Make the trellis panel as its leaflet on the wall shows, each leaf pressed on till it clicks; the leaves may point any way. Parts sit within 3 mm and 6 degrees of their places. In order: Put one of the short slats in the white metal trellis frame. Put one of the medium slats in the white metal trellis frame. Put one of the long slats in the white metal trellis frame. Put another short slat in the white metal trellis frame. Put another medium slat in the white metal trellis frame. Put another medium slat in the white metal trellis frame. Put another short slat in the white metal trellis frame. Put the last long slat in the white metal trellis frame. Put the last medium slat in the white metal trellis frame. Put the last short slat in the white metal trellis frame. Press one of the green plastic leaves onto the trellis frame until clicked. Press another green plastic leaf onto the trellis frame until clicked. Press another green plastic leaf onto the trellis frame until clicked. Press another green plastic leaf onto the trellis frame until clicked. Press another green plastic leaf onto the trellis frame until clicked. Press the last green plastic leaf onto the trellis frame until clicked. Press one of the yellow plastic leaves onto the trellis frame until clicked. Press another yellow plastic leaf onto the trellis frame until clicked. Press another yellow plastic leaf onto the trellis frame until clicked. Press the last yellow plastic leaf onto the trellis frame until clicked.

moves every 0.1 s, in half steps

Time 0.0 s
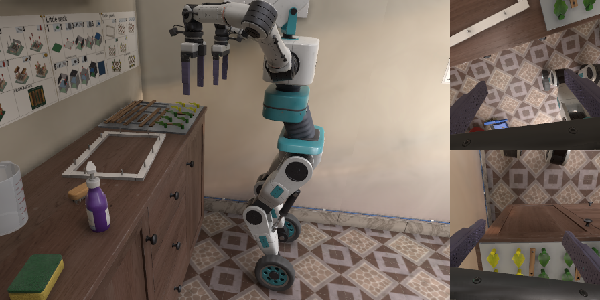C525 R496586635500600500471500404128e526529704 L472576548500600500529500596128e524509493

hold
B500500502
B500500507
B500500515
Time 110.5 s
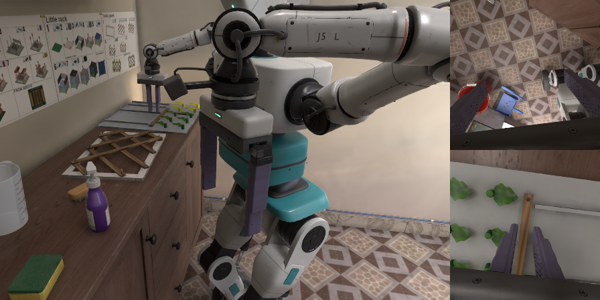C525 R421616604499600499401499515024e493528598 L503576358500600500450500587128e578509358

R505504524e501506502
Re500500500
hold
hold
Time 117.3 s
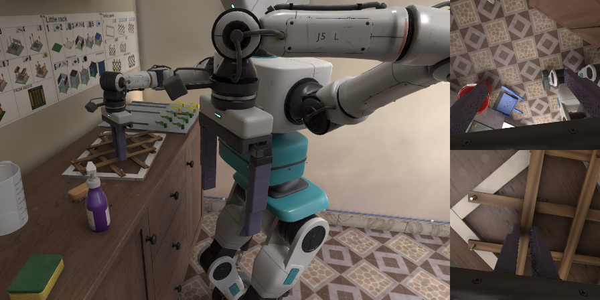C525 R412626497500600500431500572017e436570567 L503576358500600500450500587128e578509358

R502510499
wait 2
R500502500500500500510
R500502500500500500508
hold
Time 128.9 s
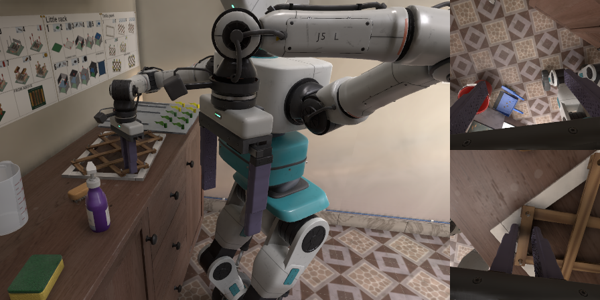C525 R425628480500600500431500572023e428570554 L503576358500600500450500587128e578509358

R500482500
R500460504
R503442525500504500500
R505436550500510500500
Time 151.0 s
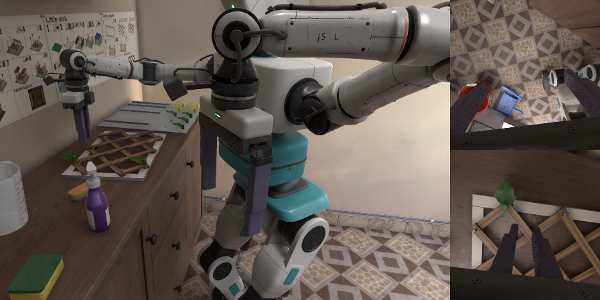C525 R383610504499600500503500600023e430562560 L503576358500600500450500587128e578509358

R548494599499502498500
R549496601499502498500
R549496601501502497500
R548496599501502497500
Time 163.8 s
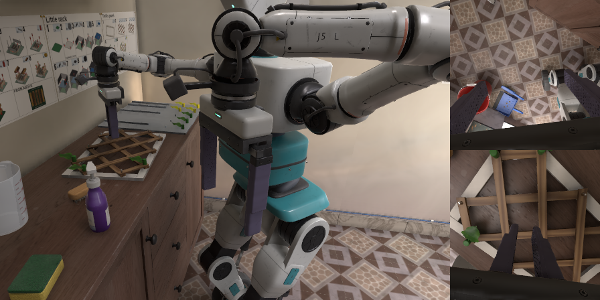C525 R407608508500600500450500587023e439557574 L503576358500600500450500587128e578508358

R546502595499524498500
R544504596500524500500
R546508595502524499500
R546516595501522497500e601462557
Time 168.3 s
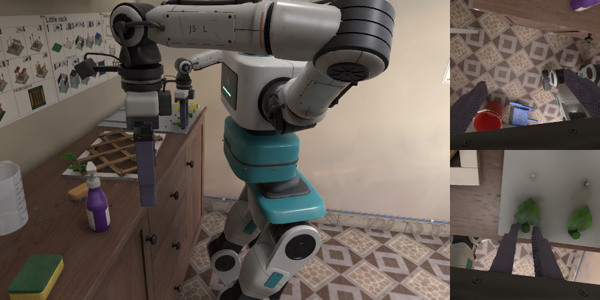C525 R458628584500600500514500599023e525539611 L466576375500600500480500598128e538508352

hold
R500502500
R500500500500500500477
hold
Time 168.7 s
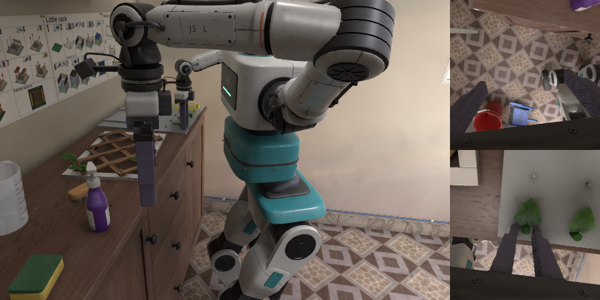C525 R458629584500600500514500599023e525539611 L466576375500600500480500598128e538508352

hold
hold
hold
hold
R500486500
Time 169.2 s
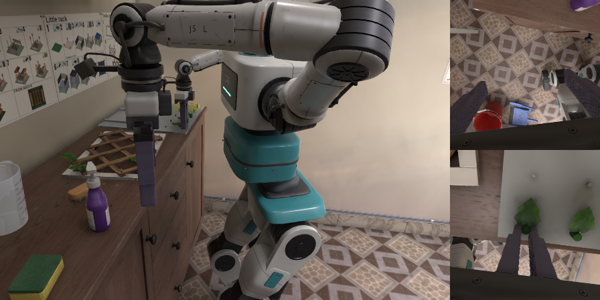C525 R458629584500600500514500599013e525539611 L466576375500600500480500598128e538508352

R500468500
R500442500
R497426495e511506499
R488430475500498500500e488512503
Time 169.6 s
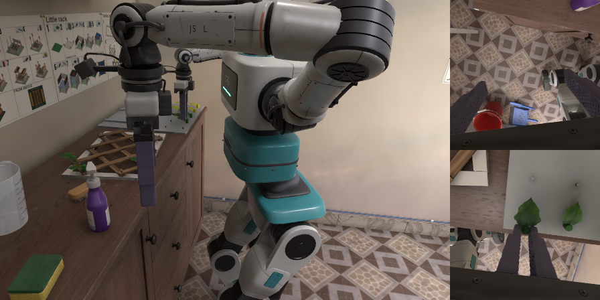C525 R457615583499600500514500599013e527539610 L467576375500600500480500598128e538508352

R473444451499496498500e451520509
R462468432499494498500
R456490419500492500500
R454502413500490500500
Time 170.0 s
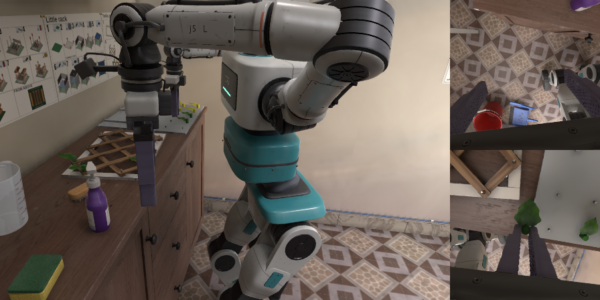C525 R450609570500600500510500600013e513544612 L466576375500600500480500598128e538508352

R454504413500490500500
R457508421500492500500
R464510431500494500500
R473508451
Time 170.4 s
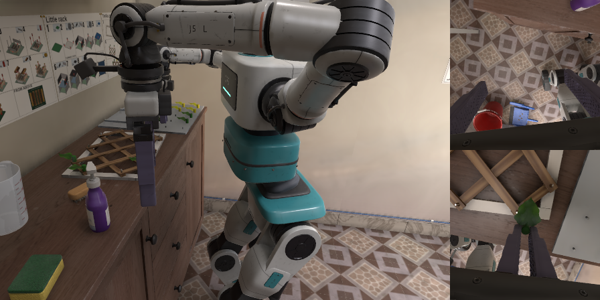C525 R440611552501600501503499600013e490553608 L466576375500600500480500598128e538508352

R483506468
R491504484
R497502495
R499500498498498501500
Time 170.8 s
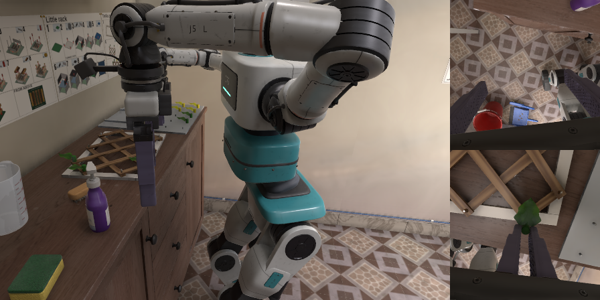C525 R438612549500600500503500600013e485555606 L466576375500600500480500598128e538508352

hold
R500500500500500500500
hold
hold
R500512500
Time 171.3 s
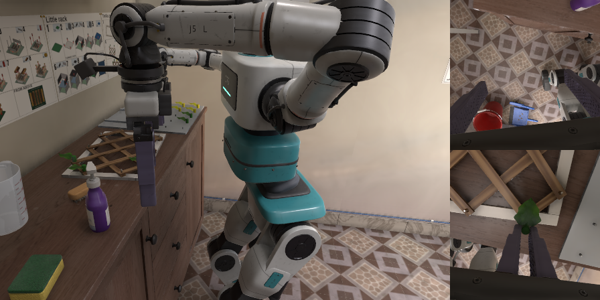C525 R438612549500600500503500600013e485555606 L466576375500600500480500598128e538509352

R500524500
R500534500
R500538500
R500536500
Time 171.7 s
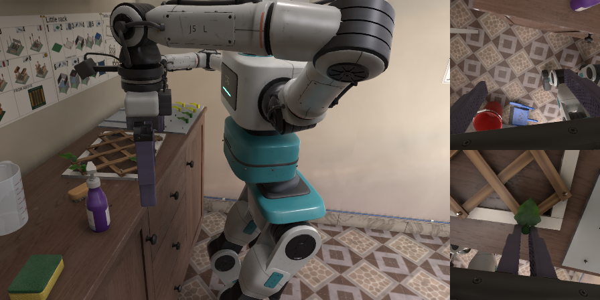C525 R438618549500600500503500600013e485556607 L466576375500600500480500598128e538509352

R499530498
R500526500
R500522500
R500520500
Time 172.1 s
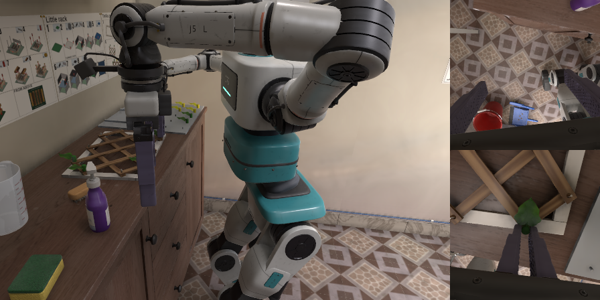C525 R438624549500600500503500600013e486557607 L466576375500600500480500598128e538509352

R500518500
R500522500
R500528500
hold
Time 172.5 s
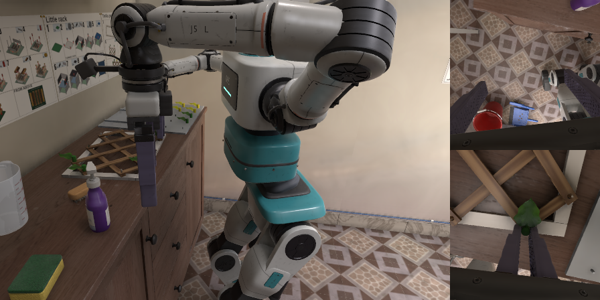C525 R438626549499600500503500600013e486557607 L467576375500600500480500598128e538508352

R502516499
R502500499
R502486499
R502482499
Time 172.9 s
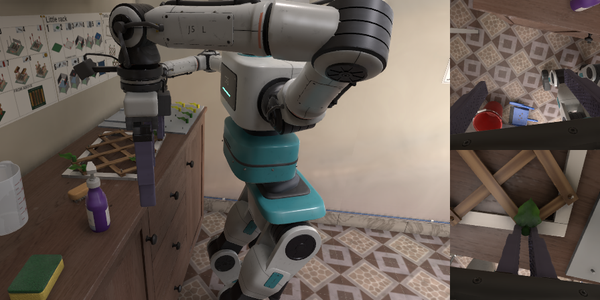C525 R438626549500600500503500600013e486557607 L466576375500600500480500598128e538509352

hold
hold
hold
R500494500
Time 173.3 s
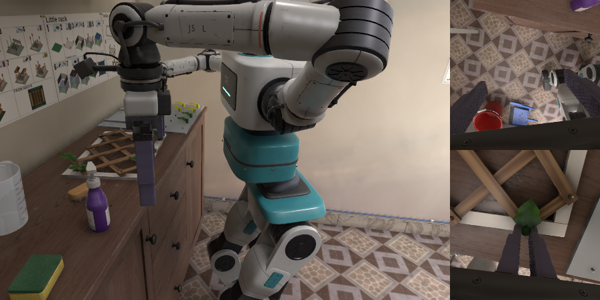C525 R438625549501600500503500600013e486557607 L466575375500600500480500598128e538508352

R501498502501500502510
R501496502
hold
hold
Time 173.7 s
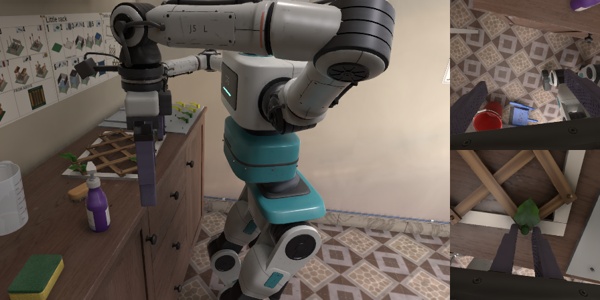C525 R438625549500600500503500600023e486557607 L466576375500600500480500598128e538508352

R500502500
hold
hold
R500484500
R501466502
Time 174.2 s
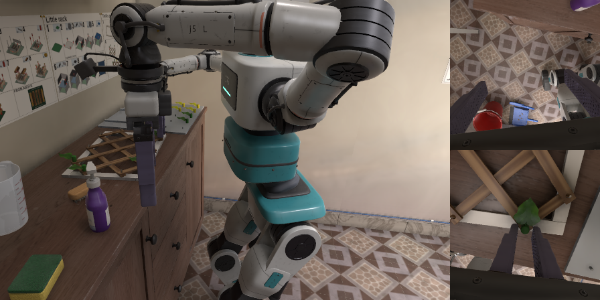C525 R438623549500600500503500600023e486557607 L466576375500600500480500598128e538509352

R502442510
R508428523
R522444552500502500500
R533472582500506500500
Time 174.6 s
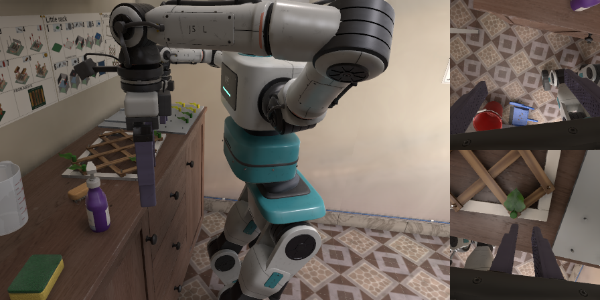C525 R440611554499600500503500600023e492552609 L466576375500600500480500598128e538509352

R537488595499506498500
R537494595499506498500e601466513
R537496595502506499500e595474505
R537500595500506500500
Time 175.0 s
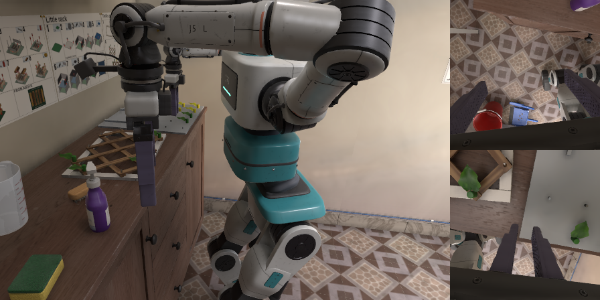C525 R449609575500600500508500600023e514544612 L466576375500600500480500598128e538508352

R537508595500506500500
R537516595502506499500
R534522588502506499500
R530524579
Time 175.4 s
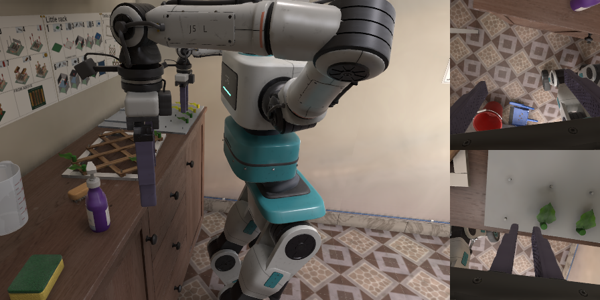C525 R458613597500600499513501599023e530538610 L466576375500600500480500598128e538508352

R522522558502502499500
R515516537502502499500
R507508519
R503502507
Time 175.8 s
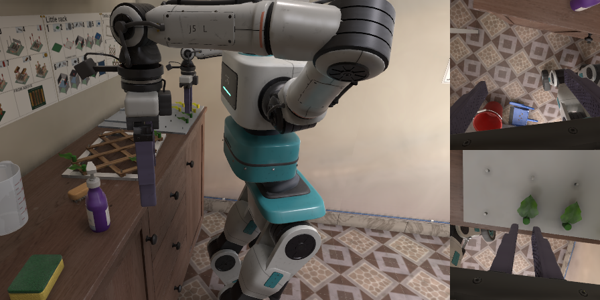C525 R460616604500600500514500599023e534537608 L466576375500600500480500598128e538508352

hold
hold
hold
R500512500
R500526500e501506502
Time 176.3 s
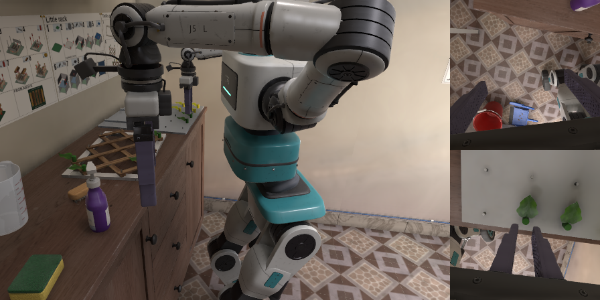C525 R461618605500600500514500599023e534537608 L466576375500600500480500598128e538508352

R500534500e499510503
R500536500
R501534502
R501530502
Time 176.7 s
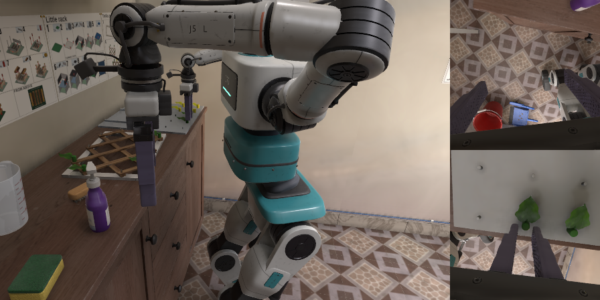C525 R461625605500600500514500599023e533538609 L466576375500600500480500598128e538508352

R500524500
R500518500
hold
R500502500
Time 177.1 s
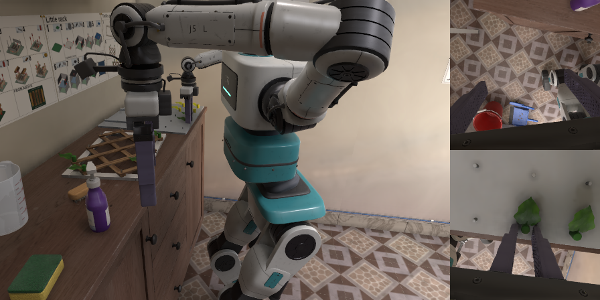C525 R461629605500600500514500599023e532538609 L466576375500600500480500598128e538508352

hold
R500500500500500500477
hold
hold
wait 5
